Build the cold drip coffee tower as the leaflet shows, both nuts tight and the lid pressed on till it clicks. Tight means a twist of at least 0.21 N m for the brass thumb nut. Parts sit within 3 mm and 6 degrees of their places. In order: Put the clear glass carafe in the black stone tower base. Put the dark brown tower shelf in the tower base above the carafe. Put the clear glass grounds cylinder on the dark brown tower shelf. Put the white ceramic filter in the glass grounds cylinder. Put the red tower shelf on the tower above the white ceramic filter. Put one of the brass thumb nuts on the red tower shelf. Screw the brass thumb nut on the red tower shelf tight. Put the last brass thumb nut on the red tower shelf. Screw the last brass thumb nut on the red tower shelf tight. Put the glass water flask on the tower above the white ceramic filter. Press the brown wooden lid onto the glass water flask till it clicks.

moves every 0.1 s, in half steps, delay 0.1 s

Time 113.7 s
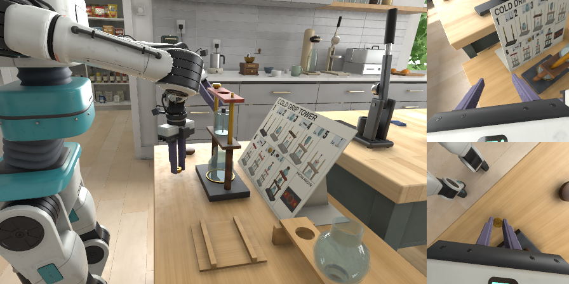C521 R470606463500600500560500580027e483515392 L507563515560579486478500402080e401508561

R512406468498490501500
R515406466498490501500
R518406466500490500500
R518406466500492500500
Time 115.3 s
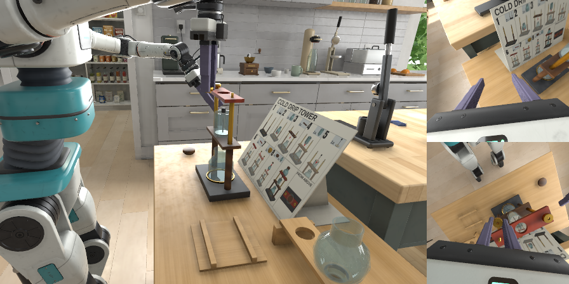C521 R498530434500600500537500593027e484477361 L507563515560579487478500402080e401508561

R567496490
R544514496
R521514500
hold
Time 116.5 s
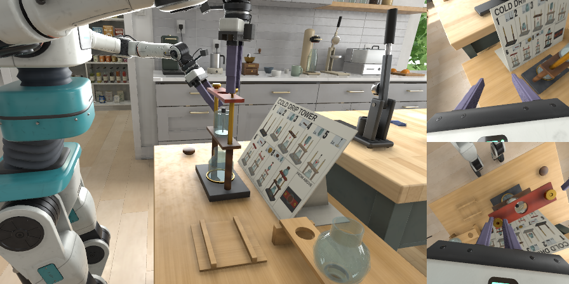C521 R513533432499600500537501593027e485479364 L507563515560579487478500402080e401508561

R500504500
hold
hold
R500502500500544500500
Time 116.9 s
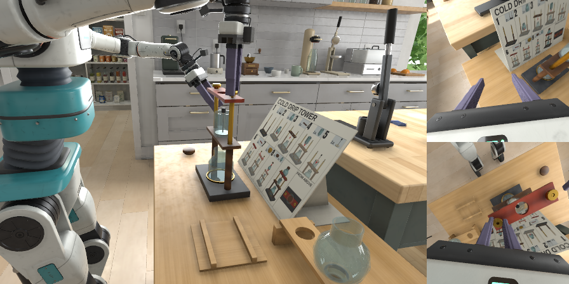C521 R513534432499600500537501593027e485479363 L507563515560579487478500402080e401508561

R501502502500588500500
R501502502500604500500e496490495
R501502502500606500500
R500502500500606500500
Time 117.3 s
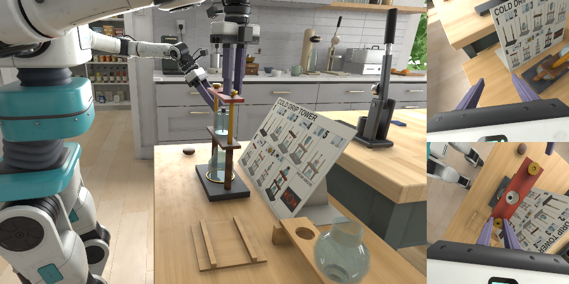C521 R513534432499600500584501554027e485478363 L507563515560579487478500402080e401508561

R500502500500604500500
R500502500500604500500
R500502500500604500500e496486498
R500502500500604500500
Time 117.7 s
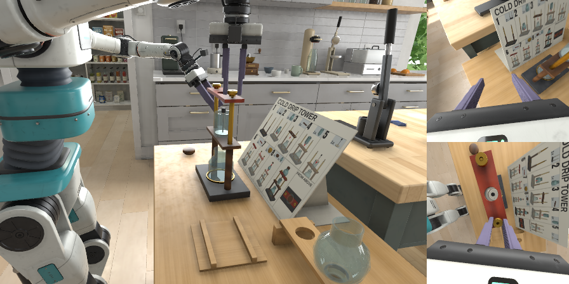C521 R513534432500600500597501478027e485477363 L507563515560579487478500402080e401508561

R500502500500606500500
R500502500500606500500
R500500500500604500500
R500500500500604500500
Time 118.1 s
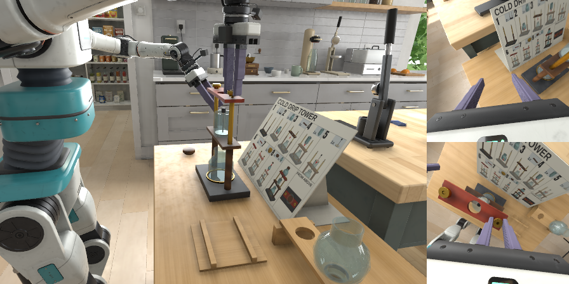C521 R513534432500600501552500415027e484474362 L507563515560579487478500402080e401508561

R500500503500606500500
R500500503500606500500e494482502
R500500503500604500500
R500500503500604500500
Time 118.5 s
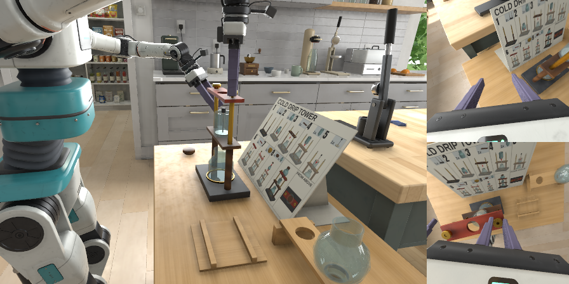C521 R513534432501600500475500403027e483471363 L507563515560579487478500402080e401508561

R500500503500604500500
R500500503500604500500
R500500503500604500500
R500500503500606500500
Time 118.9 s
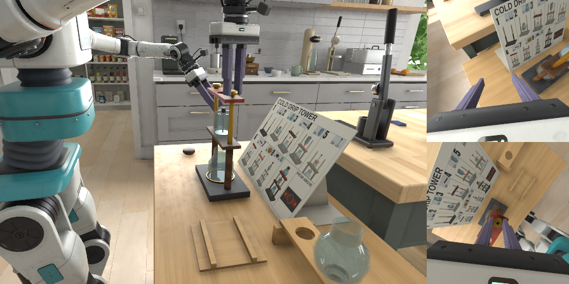C521 R513534432501600500414500449027e482469363 L507563515560579487478500402080e401508561

R500500503500598500500
R500500503500560500500
R500500503500522500500
hold
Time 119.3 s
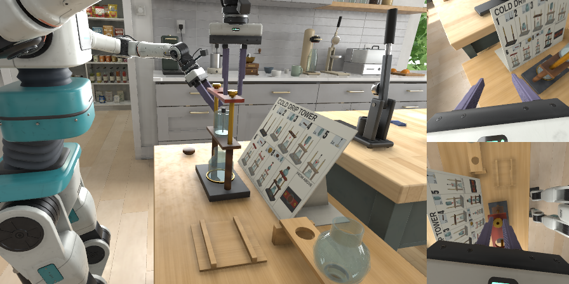C521 R513534432500600499400500504027e481466364 L507563515560579487478500402080e401508561

hold
R500500503500498500515
R500500503502498499510
hold
hold
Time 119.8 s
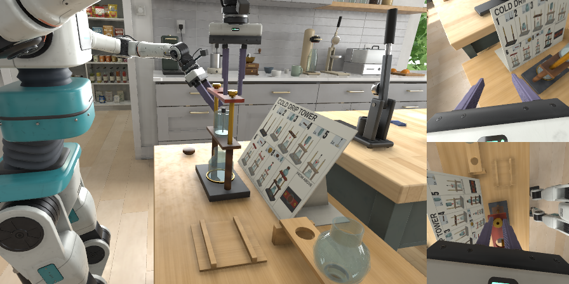C521 R513534432501600500400501504037e481466364 L507563515560579487478500402080e401508561

R502500499500492500500
R502500499500454500500e500498500
R502500499500416500500
R500500500500398500500
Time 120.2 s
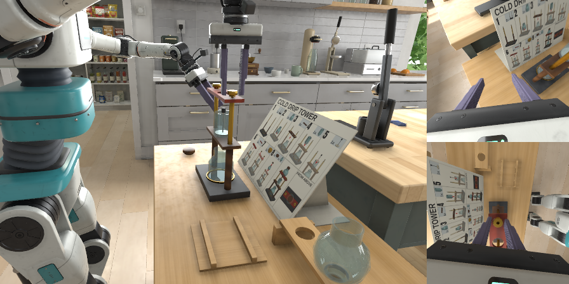C521 R513534432501600500402501481037e481466363 L507563515560579487478500402080e401508561

R500502500500394500500
R500500500500394500500
R500500500500394500500
R500500500500394500500
